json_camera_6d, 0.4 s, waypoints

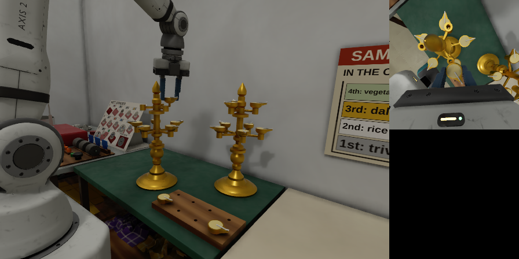R -85 -113 712, -10 92 37, 93 -4 36, 38. Camera 369, 3 -98 -20
{"arm": {"position": [-0.085, -0.113, 0.712], "rotation": [-0.342, -0.383, 0.858, 0.934, -0.038, 0.356], "gripper": 0.038}}

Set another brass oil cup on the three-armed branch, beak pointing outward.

{"arm": {"position": [-0.100, -0.124, 0.726], "rotation": [-0.342, -0.388, 0.856, 0.933, -0.035, 0.357], "gripper": 0.027}}
